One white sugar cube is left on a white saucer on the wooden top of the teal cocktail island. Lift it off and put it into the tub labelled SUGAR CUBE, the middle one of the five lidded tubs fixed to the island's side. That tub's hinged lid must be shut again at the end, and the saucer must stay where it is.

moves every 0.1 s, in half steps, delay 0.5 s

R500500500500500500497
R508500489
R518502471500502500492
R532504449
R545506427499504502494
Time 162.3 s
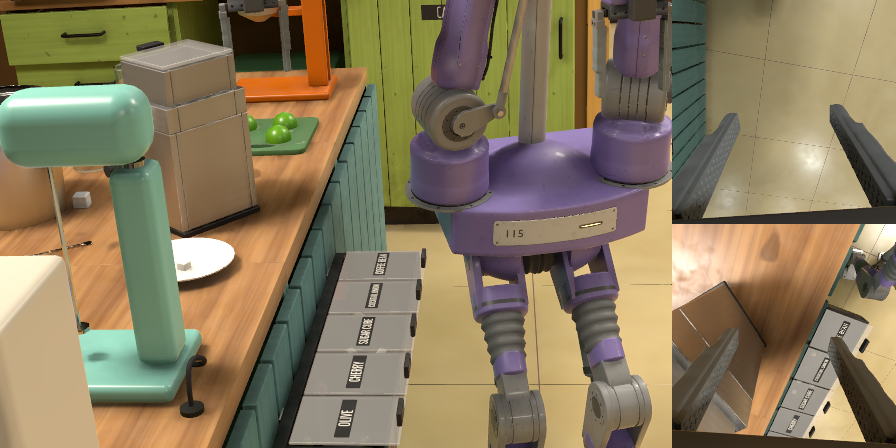C522 R460616708500600500599500512080e559566737 L595614633500600500599500512080e625569729

R555508414499504502500
R559510412497504500494
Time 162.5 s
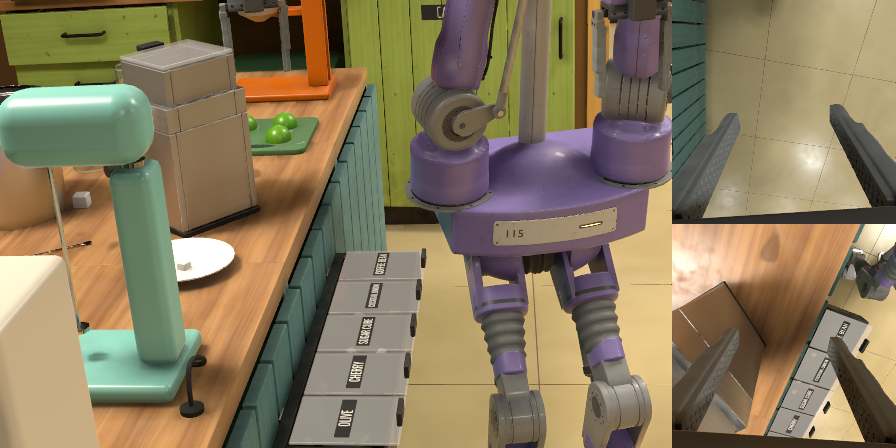C522 R460616708500600500599500512077e559566737 L595614633500600500599500512080e625569729

R559516412497506500500
R557522411497506500497
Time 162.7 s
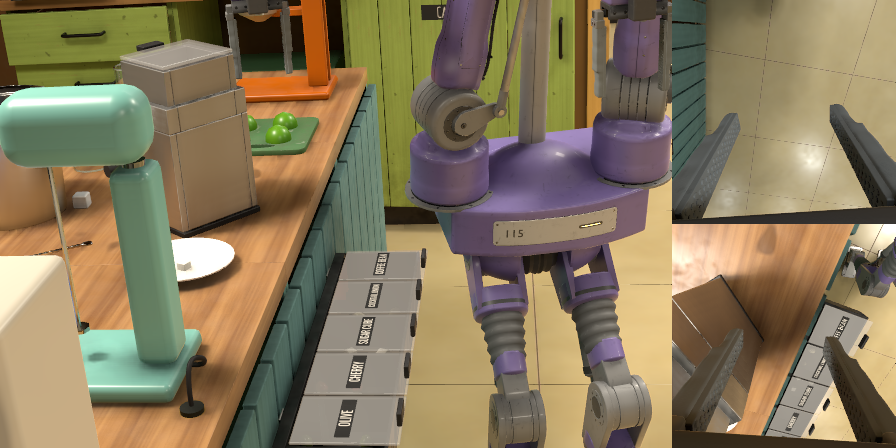C522 R462616704500600500599500511071e559567738 L595614633500600500599500512080e625569729

R554528415496508502500
R547534428495514504500
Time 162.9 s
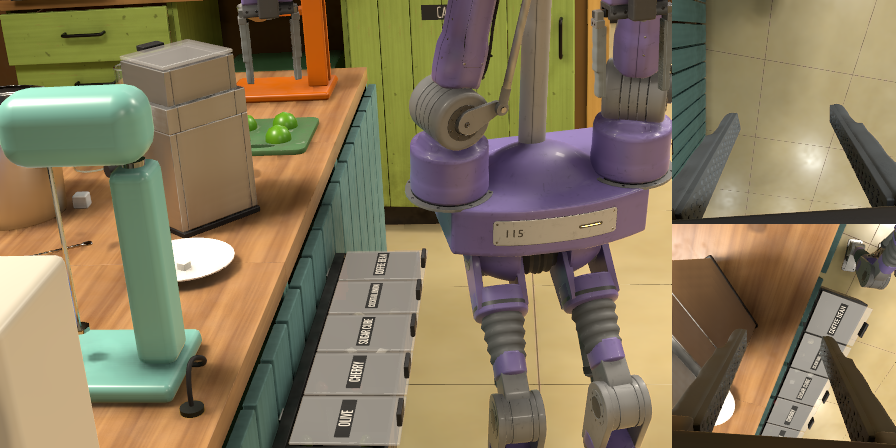C522 R468617695499600500600501510065e560567741 L595614633500600500599500512080e625569729

R538536441491524506500
R531534451490530507500
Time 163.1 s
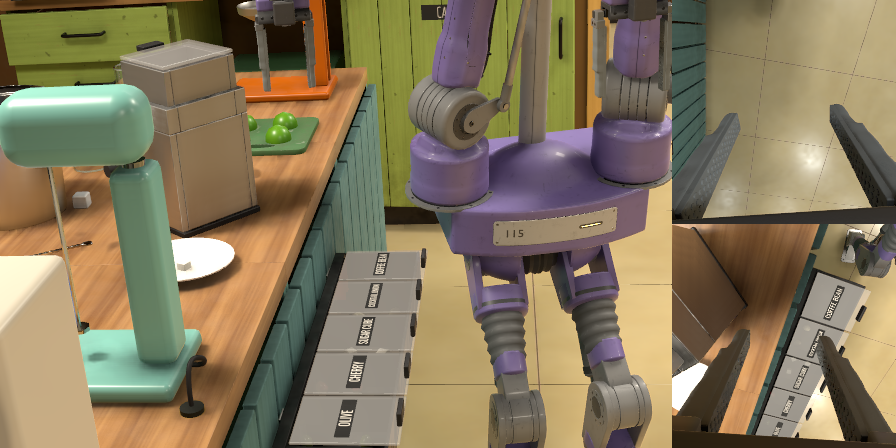C522 R474618686499600500600501508059e560566744 L595614633500600500599500512080e625569729

R526534457490534507500
R524536460490536507500
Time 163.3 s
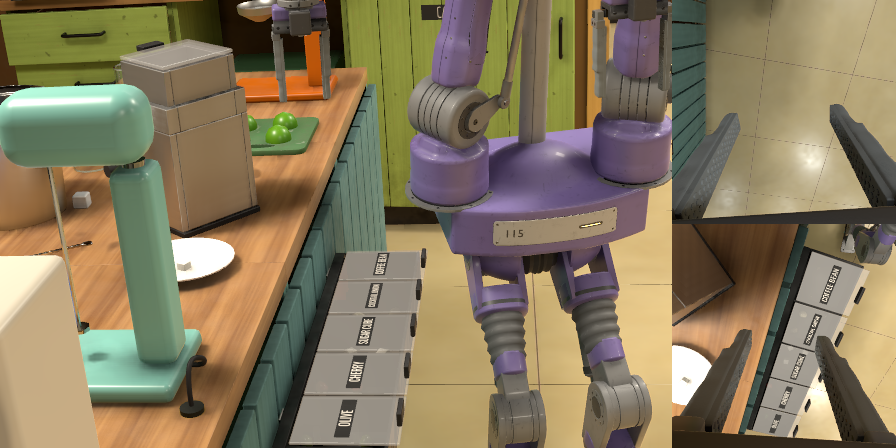C522 R480621676498600499600502506056e559566746 L595614633500600500599500512080e625569729

R521538461490536510500
R523542462490534510500
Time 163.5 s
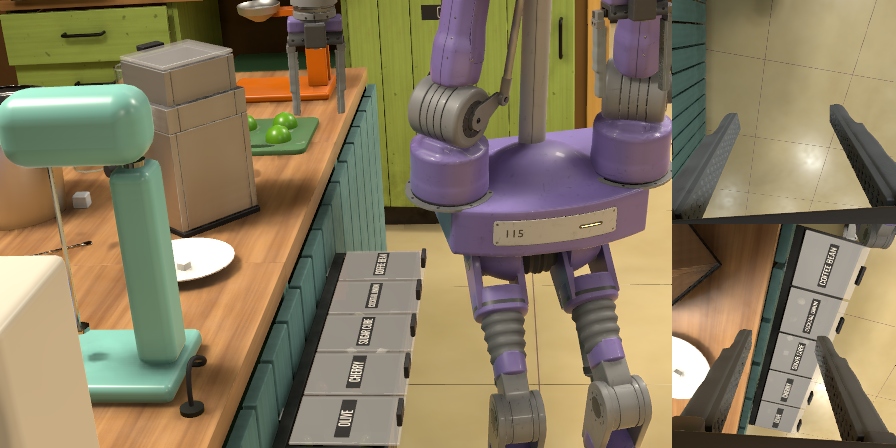C522 R485625669496600498600504499056e557566748 L595614633500600500599500512080e625569729

R524544463490534507500
R521546464490536507500
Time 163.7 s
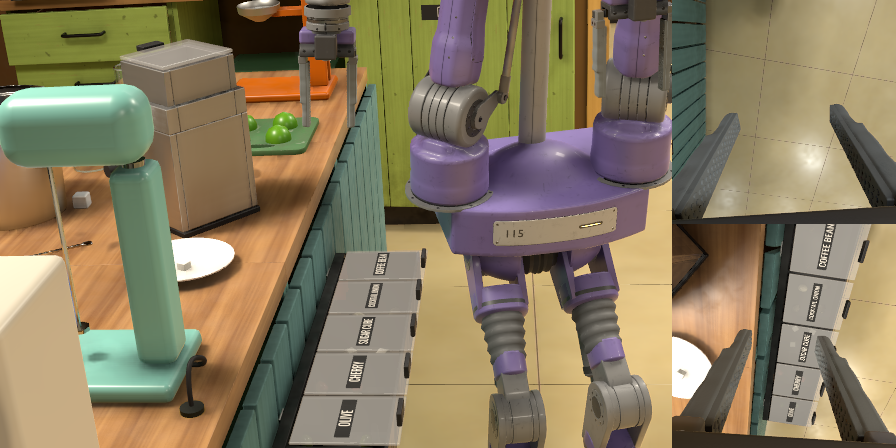C522 R488628664492600495599507487056e556566750 L595614633500600500599500512080e625569729

R521546464490536510500
R522548466490536510500
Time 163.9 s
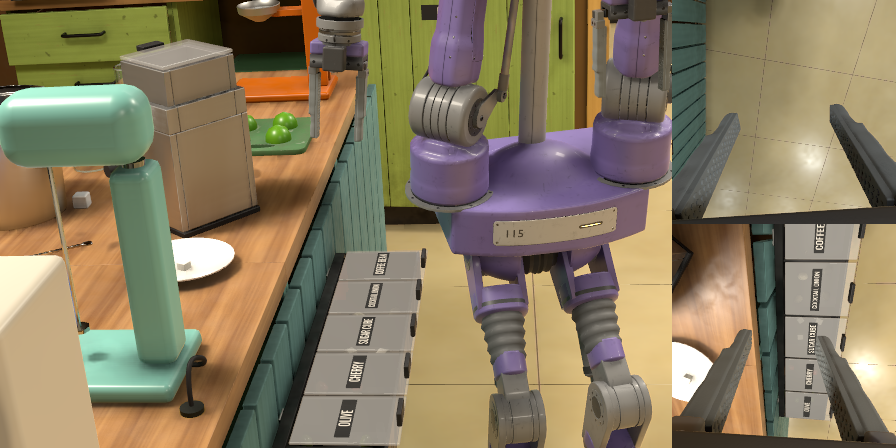C522 R491632660488599492596509473056e555565752 L595614633500600500599500512080e625569729

R522548466490536507500
R522546466490534507500
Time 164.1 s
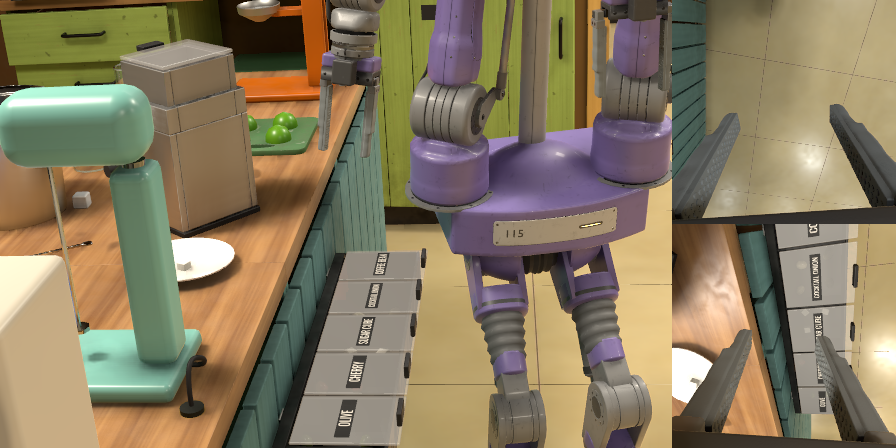C522 R493637656483598491591512461056e554565753 L595614633500600500599500512080e625569729

R522546466491534509500
R522546466491536509500
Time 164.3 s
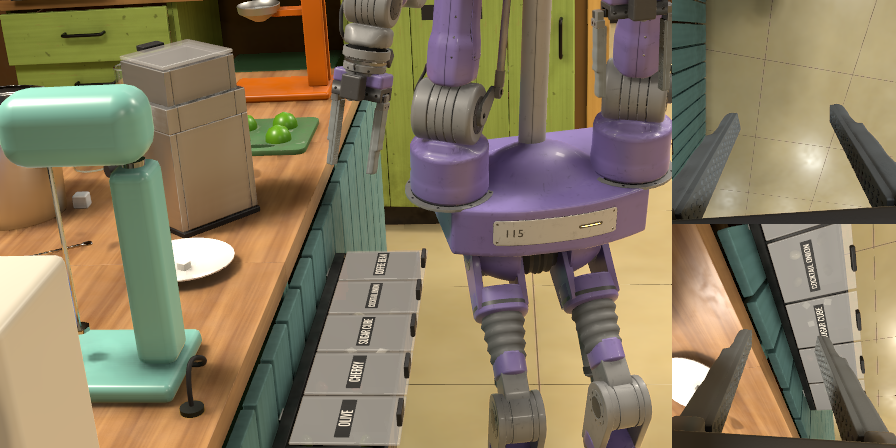C522 R496642652479597490585513449056e551565752 L595614633500600500599500512080e625569729

R522546466490536510500
R522548466490536510497
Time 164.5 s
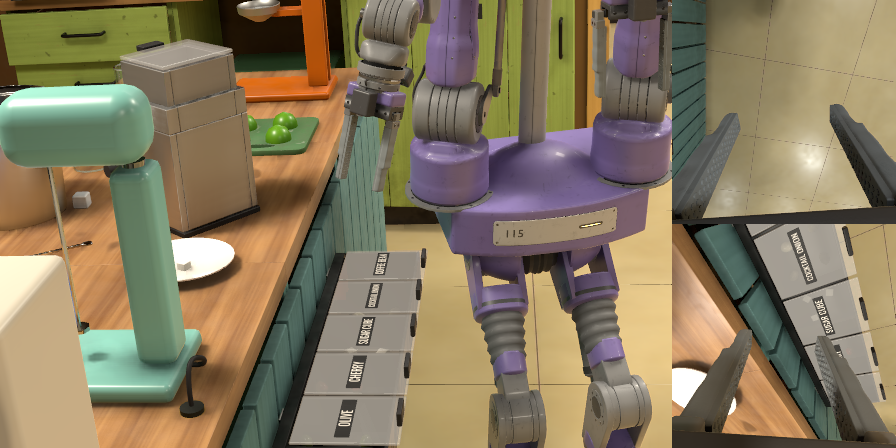C522 R498647648473596490576514437056e549565751 L595614633500600500599500512080e625569729

R523548468491536509497
R523546468490534507500
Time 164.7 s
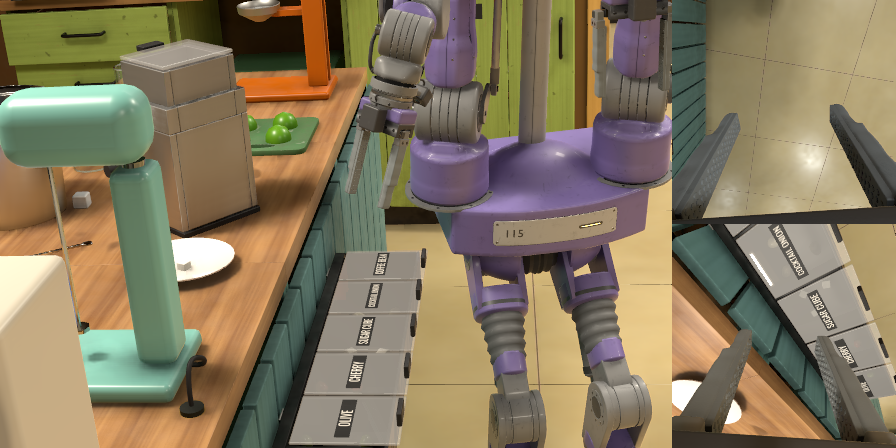C522 R500652644469595490567514428056e547564748 L595614633500600500599500512080e625569729

R522546466490534507500
R522546466491536509500
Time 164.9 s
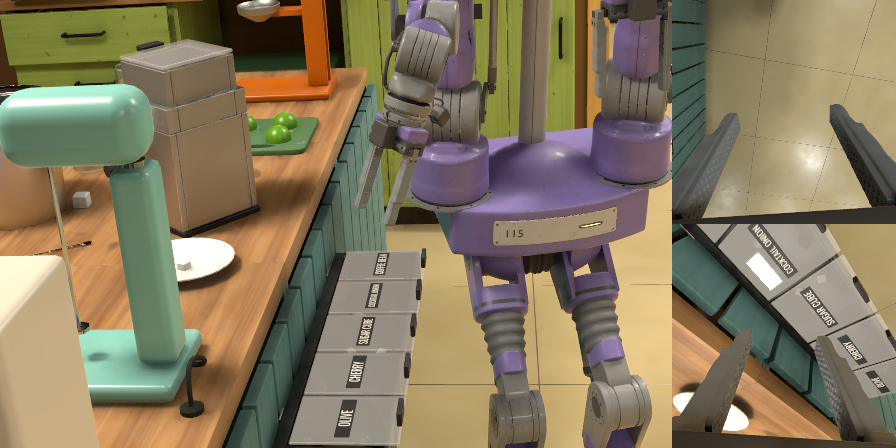C522 R503658641465593491556514419056e545564743 L595614633500600500599500512080e625569729

R523546468491536509500
R523546468491534509500
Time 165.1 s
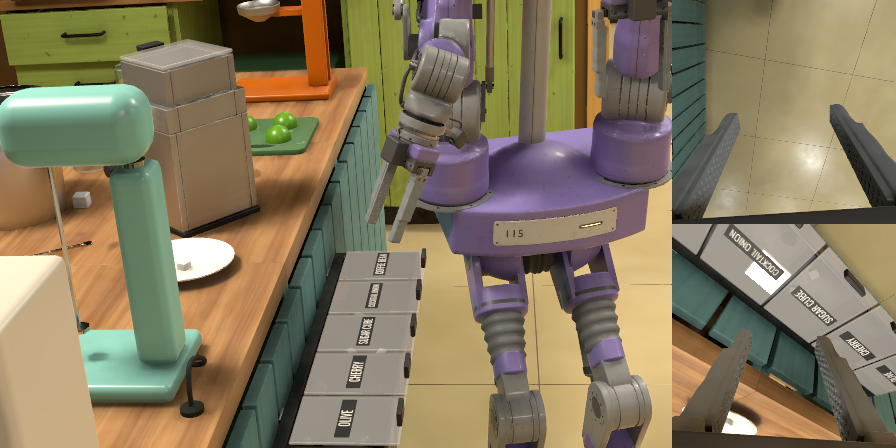C522 R505663637460591493544513411055e543565737 L595614633500600500599500512080e625569729

R522546469491534509500
R522544469491534509500
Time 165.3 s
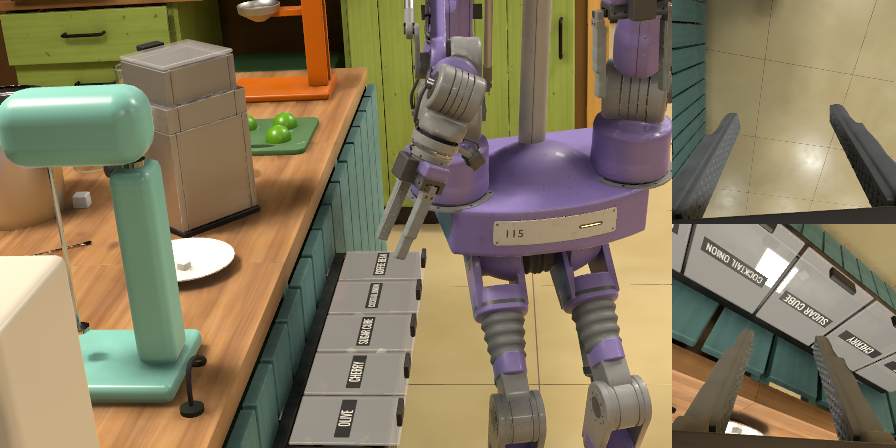C522 R508668634456590495532510406053e542566730 L595614633500600500599500512080e625569729

R520536475493528507500
R515528483494520505500
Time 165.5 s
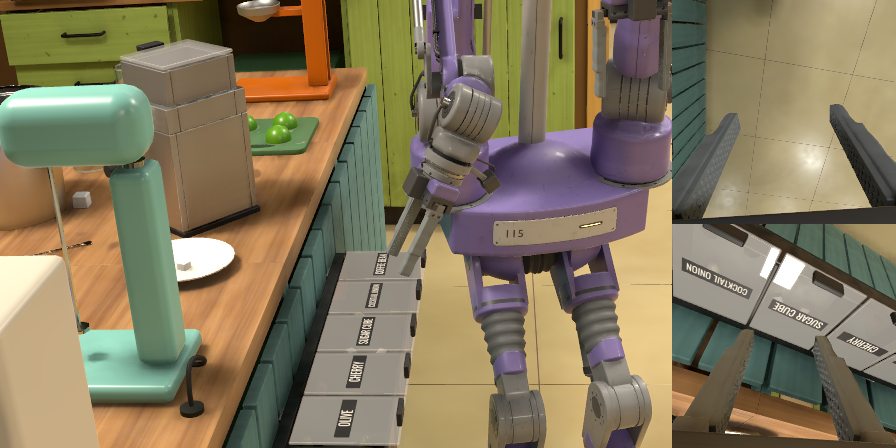C522 R510673630453588499519508402053e542568722 L595613633500600500599500512080e625569729

R507516490496512502500
hold
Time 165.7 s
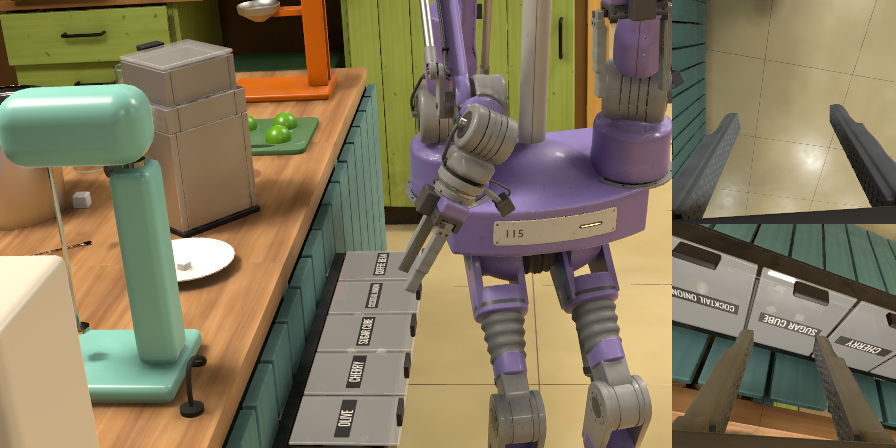C522 R513678626450586502506506400053e543570714 L595614633500600500599500512080e625569729

R501500498500500500500
hold
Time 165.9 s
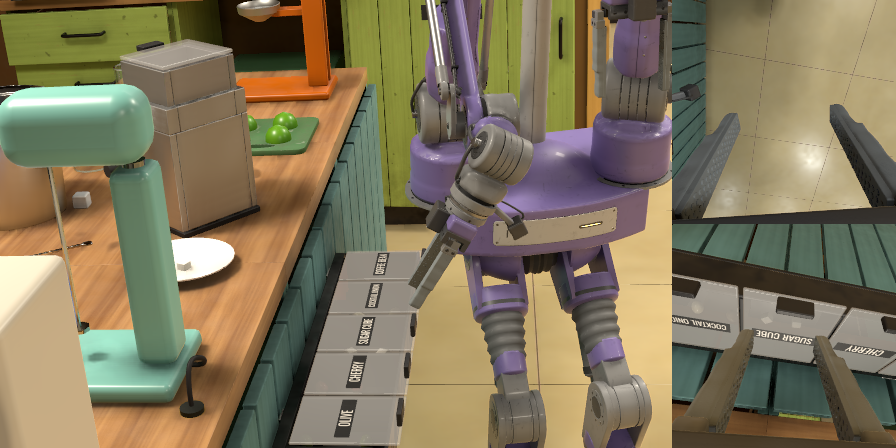C522 R515683623447585506493502400053e544574707 L595614633500600500599500512080e625569729

R500500500
R494506501
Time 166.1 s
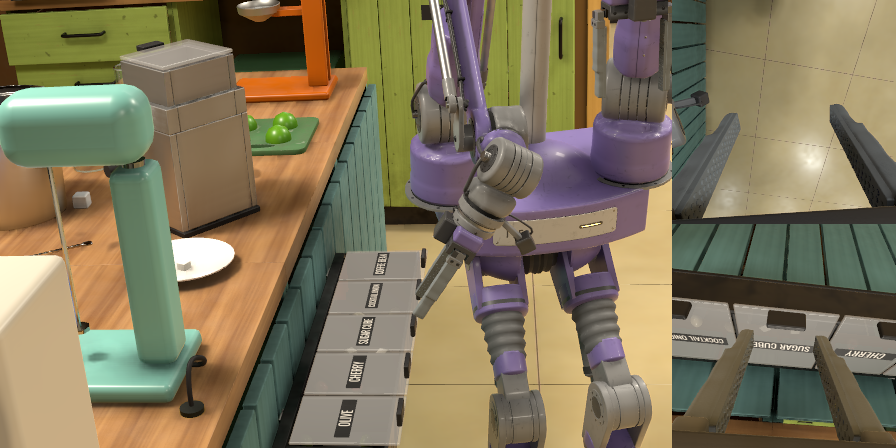C522 R516686622446584507487500401053e545577702 L595614633500600500599500512080e625569729

R489516502
R484526501
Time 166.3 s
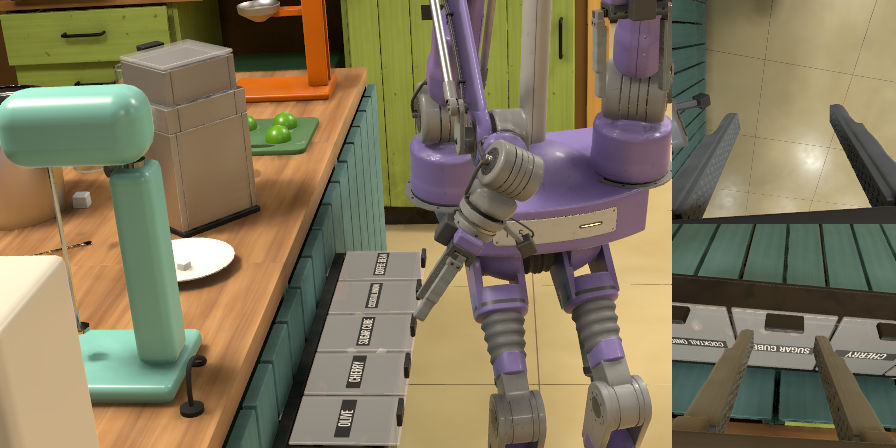C522 R517686621446584508486500401053e545577701 L595614633500600500599500512080e625569729

R483530503
R486524502
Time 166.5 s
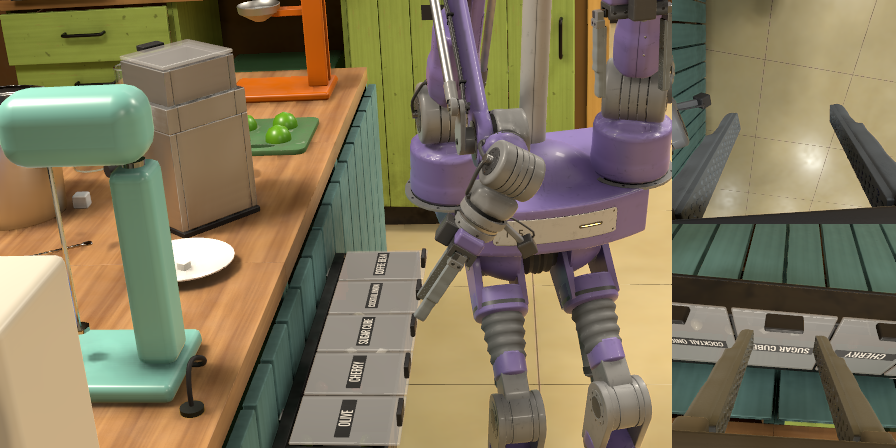C522 R517686621446584508486500401053e545577701 L595614633500600500599500512080e625569729

R492514501
R497506500
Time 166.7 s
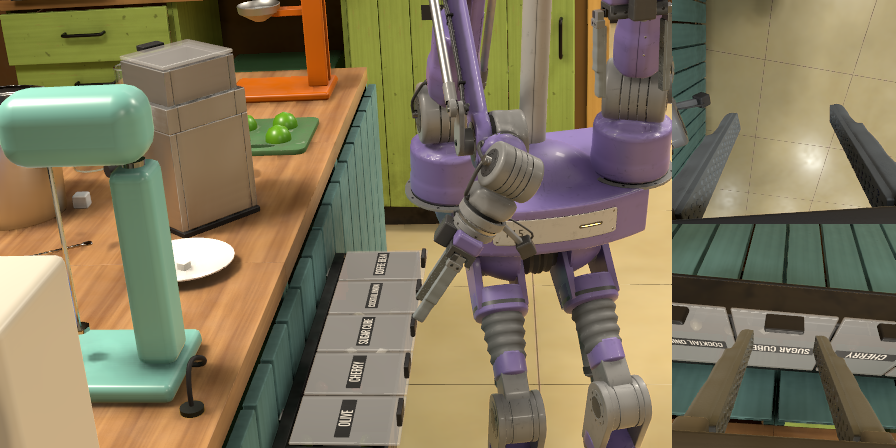C522 R516687622446584508486500401053e545577701 L595614633500600500599500512080e625569729

hold
R500500500500500500478
